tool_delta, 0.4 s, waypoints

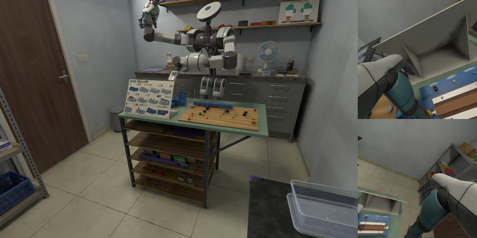R -245 -99 1715, 0 100 0, -63 0 -78, 119, tips 21 -14 152, 30 130 154, 6 130 155. L -80 423 1567, -8 99 10, 23 -8 97, 76, tips 22 6 153, 22 -127 154, 9 -54 93. Base. Camera 1395, -2 41 91, 100 4 0

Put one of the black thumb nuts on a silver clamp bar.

R501499500t500500500 L406476493500498521475t499481500i499517501m499500500 B500500500
